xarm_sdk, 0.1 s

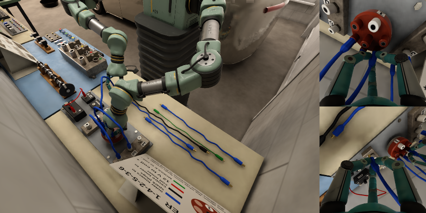R 485 36 966, 42 19 -89, 81 37 46, 11, tips 0 -13 145, 13 8 145, -11 6 146. L 643 187 937, 37 -15 -92, -76 51 -40, 9, tips 0 16 144, 8 -6 145, -9 -7 145. Base. Camera 733 536 1535, -46 -39 -80, -66 75 2
right.set_servo_cartesian([484.9, 36.5, 965.8, 152.7, 0.0, 114.3])
right.set_gripper_position(65)
right.move_thumb(0.0, -12.9, 145.4)
right.move_index(12.7, 7.6, 145.1)
right.move_middle(-10.8, 6.2, 145.6)
left.set_servo_cartesian([643.2, 187.2, 936.6, -156.6, 4.4, -122.2])
left.set_gripper_position(55)
left.move_thumb(0.0, 15.9, 143.7)
left.move_index(7.9, -6.4, 144.6)
left.move_middle(-9.1, -7.3, 145.3)
base.move(0.0, 0.0, 0.0)

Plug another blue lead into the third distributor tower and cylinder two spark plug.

right.set_servo_cartesian([485.8, 36.6, 965.4, 152.8, 0.0, 114.4])
right.set_gripper_position(76)
right.move_thumb(0.0, 9.2, 131.6)
right.move_index(-15.0, -5.8, 125.2)
right.move_middle(17.2, -7.2, 125.5)
left.set_servo_cartesian([641.8, 187.2, 925.5, -157.1, 4.3, -122.2])
left.set_gripper_position(83)
left.move_thumb(0.0, -4.8, 132.9)
left.move_index(-17.9, 10.0, 122.8)
left.move_middle(17.8, 10.2, 122.4)
base.move(0.1, -0.2, 0.0)
